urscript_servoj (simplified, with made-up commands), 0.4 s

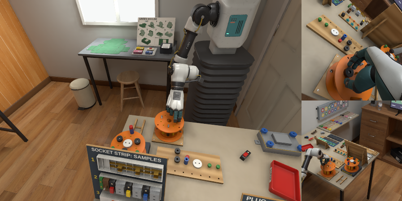R joints 3 20 121 11 -86 16, 438 -315 115, -1 -1 -100, 99 -13 0, 31, tips 15 24 124, 24 69 125, 6 70 125, -10 40 62, -21 39 56. Torso joints 387. Base. Camera 978 -398 685, -76 -6 -65, -5 100 -4
servoj([0.0579, 0.3468, 2.1042, 0.1953, -1.5002, 0.2814])
rq_move(173)
set_thumb([0.015, 0.024, 0.124])
set_index([0.024, 0.069, 0.125])
set_middle([0.006, 0.070, 0.125])
set_ring([-0.010, 0.040, 0.062])
set_little([-0.021, 0.039, 0.056])
set_torso([0.387])
set_base([0.000, 0.000, 0.0000])

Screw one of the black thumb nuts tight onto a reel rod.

servoj([0.0822, 0.7095, 2.0047, 0.9988, -1.3544, -0.3485])
rq_move(172)
set_index([0.024, 0.070, 0.125])
set_ring([-0.010, 0.040, 0.065])
set_little([-0.021, 0.039, 0.059])
